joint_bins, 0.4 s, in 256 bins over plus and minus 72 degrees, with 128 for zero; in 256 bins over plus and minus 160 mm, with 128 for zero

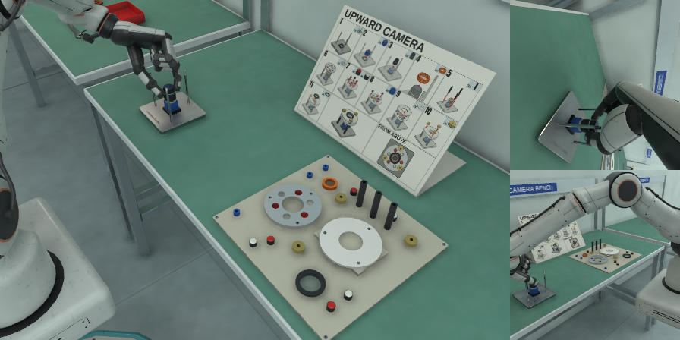R joints -52 49 73 -83 92 41, 594 360 77, -4 -64 -77, 99 -11 5, 13, tips 20 42 176, 22 90 178, 9 64 89, -14 60 80, -31 59 73. Torso joints 503. Camera 101 -565 720, 48 56 -68, 76 -65 0

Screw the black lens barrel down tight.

128 128 128 127 129 128 0 129 128 128 128 128 128 128 128 128 127 129 128 128 128 128 128
